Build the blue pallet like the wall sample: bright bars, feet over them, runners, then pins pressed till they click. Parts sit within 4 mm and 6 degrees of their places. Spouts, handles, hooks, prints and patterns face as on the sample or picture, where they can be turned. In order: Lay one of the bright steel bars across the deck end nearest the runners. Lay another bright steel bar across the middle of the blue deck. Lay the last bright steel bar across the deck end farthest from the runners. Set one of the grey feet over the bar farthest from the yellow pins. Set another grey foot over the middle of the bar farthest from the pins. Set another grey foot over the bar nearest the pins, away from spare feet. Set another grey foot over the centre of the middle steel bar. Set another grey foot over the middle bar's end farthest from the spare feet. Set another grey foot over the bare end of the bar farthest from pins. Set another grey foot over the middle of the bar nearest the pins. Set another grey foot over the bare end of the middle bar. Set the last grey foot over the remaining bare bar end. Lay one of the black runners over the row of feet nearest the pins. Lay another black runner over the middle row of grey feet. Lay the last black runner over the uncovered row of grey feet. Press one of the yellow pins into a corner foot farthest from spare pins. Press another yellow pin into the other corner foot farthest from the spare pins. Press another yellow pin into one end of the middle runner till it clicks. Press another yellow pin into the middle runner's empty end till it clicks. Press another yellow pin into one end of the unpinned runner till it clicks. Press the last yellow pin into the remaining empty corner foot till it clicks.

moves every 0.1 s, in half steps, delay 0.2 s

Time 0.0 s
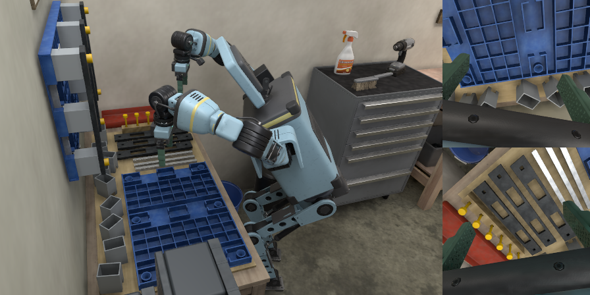C534 R464670609500600500491500400110e510643665 L460680498499600500492500400110e529641468

hold
R500494500e493506500 L500494500
R503480501e482510498 L502480499e504480502
R503462501e479502494 L503462501e505464504
R500450500e492480491 L503450501e506456506
R500446500e504460488 L500444500e503452508
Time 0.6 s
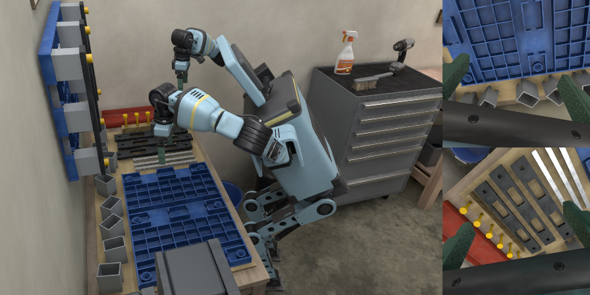C534 R465666609500600500491500400110e508644664 L460677498499600500492500400110e529639468

R500450500501500502500e509456492 L500450500500500500500e503454508
R500458500e507458496 L498460501e503458505
R499466498500500500500e505462497 L497466499e501462502
R497476499499500498500e503466501 L497474499e500464500
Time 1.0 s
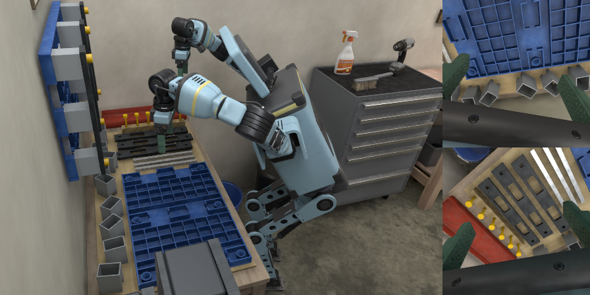C534 R465655609499600501491501400110e508637662 L460665498499600500492500400110e530629469

L497490499
hold
R498502501
hold
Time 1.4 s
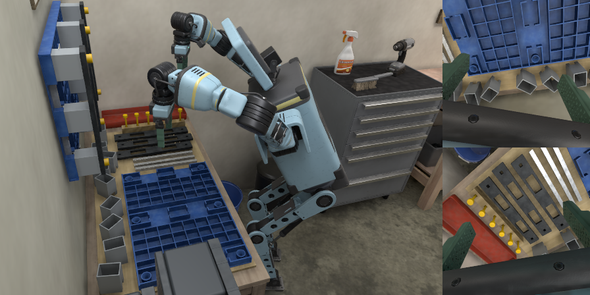C534 R465651609500600500491500400110e508631662 L460661498499600500492500400110e530622470

hold
R506498520495514503500 L498502497496500501500
R511500541487528506500 L495506489489500505500
R517498558478540507500 L489510481479500509500
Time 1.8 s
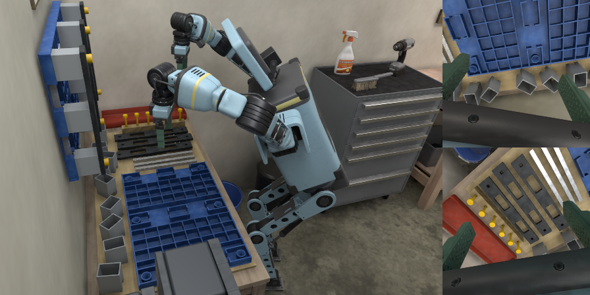C534 R464651609500600500491500400110e508631662 L460661498499600500492500400110e530622470

R522496565474550508500 L484510472472502512500
R523492567470558506500 L478510464465502516500
R522490565465562502500e552520600 L472508458458504521500e501496502
R520486562463562498500e558522594 L467500457453506527500e499500498
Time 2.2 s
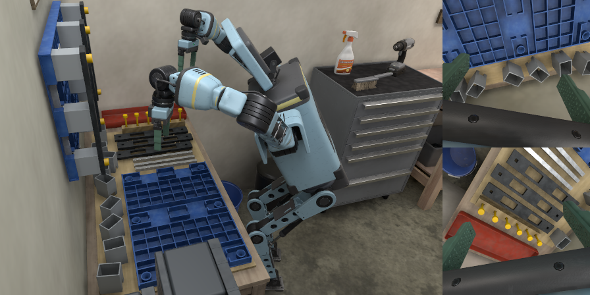C534 R468651622491598485458482411110e513634681 L457664493492598483492482402110e530621471

R517482561461562495500e558526584 L462490461451510531500e499504496
R513478559458562495500e557528575 L459478467450514533500e499504496
R512474557458558492500e558528565 L457470478451516535500
R509470557457556490500e547538555 L456460491452520539500e498504497
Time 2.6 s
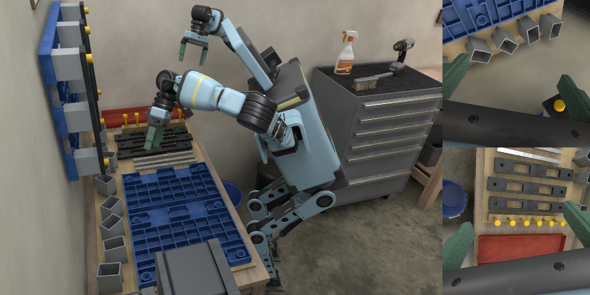C534 R472647636480591464423462448110e525639701 L449663484471582451494447415110e530621471

R506466559454556490500e543542550 L456450506455524540500e497508492
R501464559453556488500 L460448519458526538500e493514490
R500460560451552487500 L467446534461528538500e497508495
R499454563448550487500 L475448541464528536500e502500499
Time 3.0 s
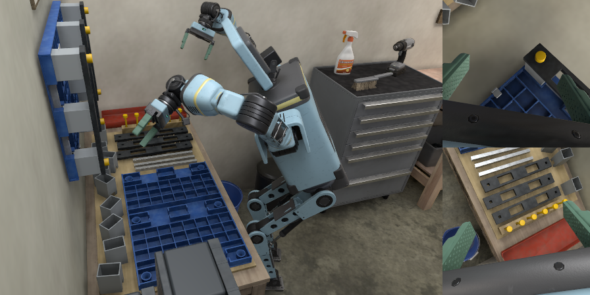C534 R474640648466578447409459499110e536647714 L440653483443549434502421439110e530621470

R499452563448548487500 L481450547469528533500
R497452564450544486500e537528523 L488460547475526527500
R497456560453536488500e528526517 L493468543481522522500e499504496
R496464551460528491500 L497478531487516516500e494512492
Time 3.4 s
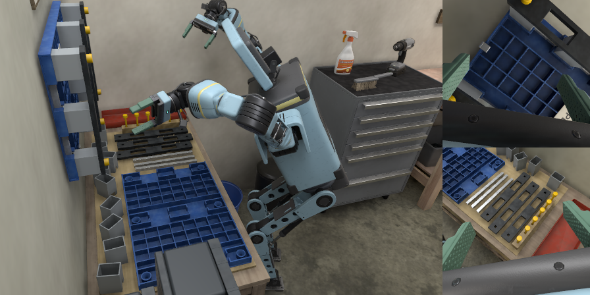C534 R474631662450559436414478547110e548653722 L435643493421515440513409460110e530622470

R496470541468522492500 L499486520492510510500e493514490
R498482523483512497500
hold
R500500500500500500500
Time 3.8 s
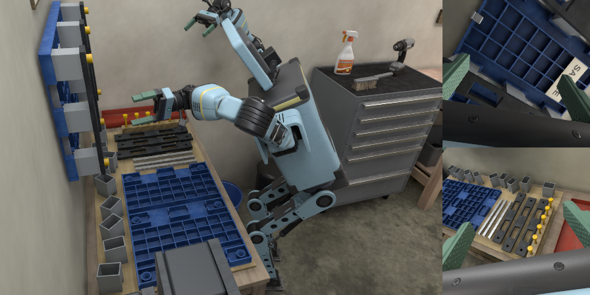C534 R473623673441544433425500566110e553657725 L434638499414502448519408466110e529623469

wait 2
L500498500
L499494498499502503500
L499488498498504504500
L497484495499506506500e513498494
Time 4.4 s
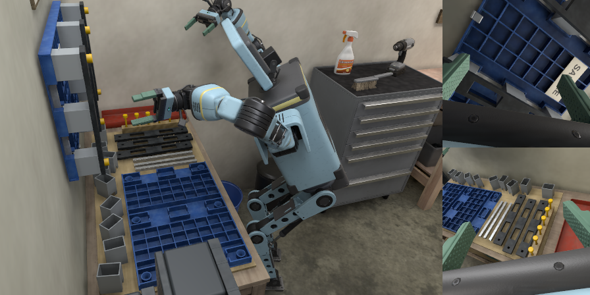C534 R473623673440544433425500566110e554657725 L434638499414502448519408466110e529624469

L497478492498508508500e517496493
L497470492498508511500e521498488
L499466491498510511500e523500487
L499460491497514514500e528502484
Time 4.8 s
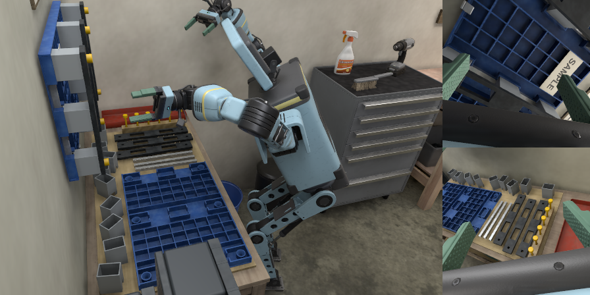C534 R473623673440544433425500566110e554657725 L433634498412496453522408467110e532623467

L502458492496516515500e531502482
L504456492494516516500e533504481
L506452491492518517500e537506480
L509452492491520516500e540508478
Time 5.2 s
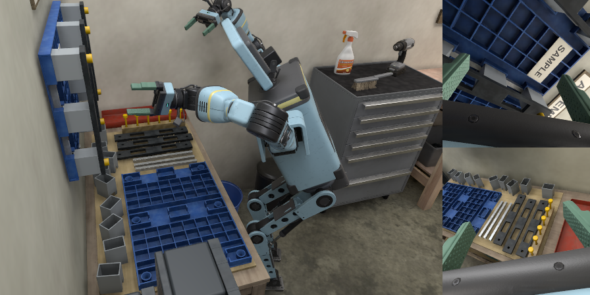C534 R473623673440544433425500566110e554657725 L433626496409487461527410466110e537624464

L514454493488520515500e541512475
L518456495488522515500e541516475
L519460497486524514500e544518476
L523466499484524513500e545522474
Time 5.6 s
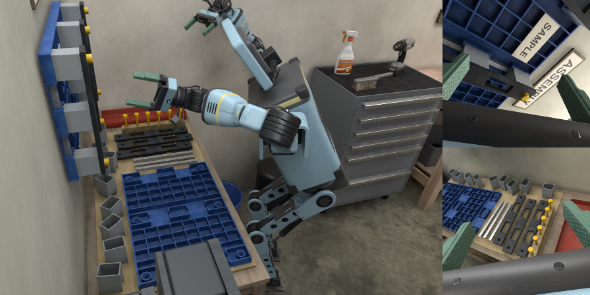C534 R473623673440544433425500566110e554657725 L436615494407472478534411469110e546625459

L527474501482524509500e543528474
L529482504479526509500e542532472
L530490509478526507500e540534473
L531502510476524504500e535538474
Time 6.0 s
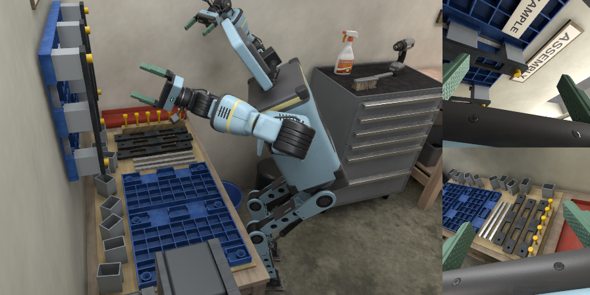C534 R473623673440544433425500566110e554657725 L441608494407462499536411473110e556630453

L532514515474526501500e534544475
L530524516473526499500e528546477
L528538517471524496500e523548477
L526548521469522494500e519550478
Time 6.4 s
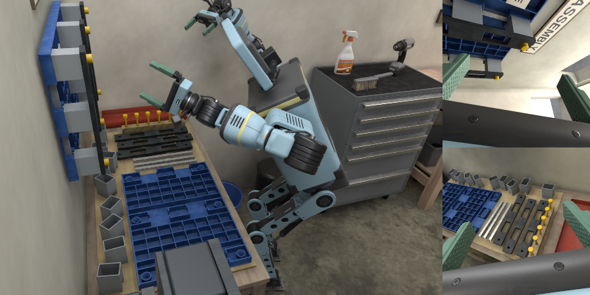C534 R473623673440544433425500566110e554657725 L447609496410462521535408482110e564638448

L524560522467522491500e509552482
L523568523465522487500
L520576523464520486500e502550484
L516584521462516487500e496552486
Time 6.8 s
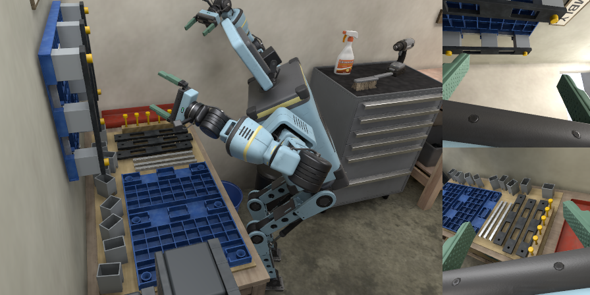C534 R473623673440544433425500566110e554657725 L454621501415477547527404501110e568649443

L511588517461514485500e491546489
L510590515459512482500e484544491
L507590510459510482500e478542493
L503590505459506482500e475536495
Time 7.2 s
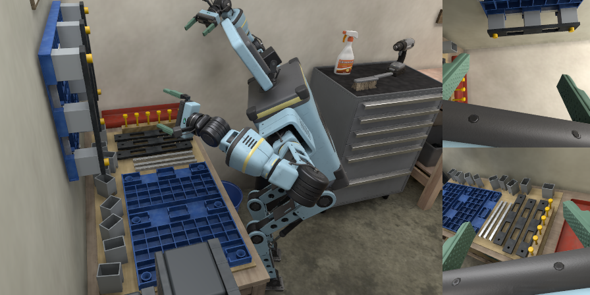C534 R473623673440544433425500566110e554657725 L457640505420502560518405526110e568660440

L501586497459504482500e472532497
L499582491456500481500e470526498
L496574486457496483500e466522499
L494566480458494485500e464518500
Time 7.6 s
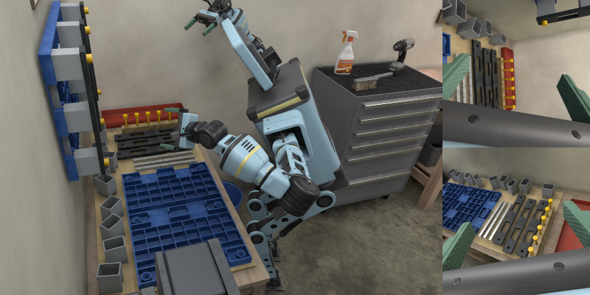C534 R473623673440544433425500566110e554657725 L458659506425531558507416554110e563668439

L492556474458492487500e465514502
L491546468458490487500
L491536465462486490500
L492526462463484491500
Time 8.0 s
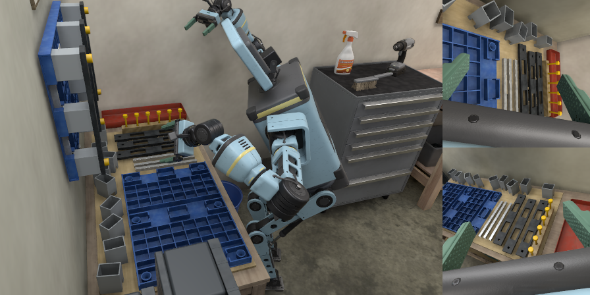C534 R473623673440544433425500566110e554657725 L456673501427556540495438578110e556672439

Re502500499 L492516462462484494500e468496507
L493508461466482496500e474492508
Re503500501 L495500460467482498500e476490507
Re502500499 L496496462470480498500e476492507
